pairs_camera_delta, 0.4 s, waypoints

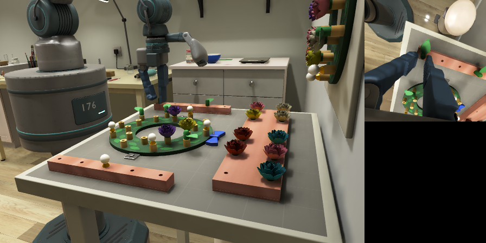R -64 -70 829, 4 95 31, 94 6 -33, 18. Camera 1024, -5 -95 -31

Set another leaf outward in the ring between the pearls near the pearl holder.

position x=-2 y=+6 z=+3 rotation rx=+0.0 ry=+0.0 rz=-0.1
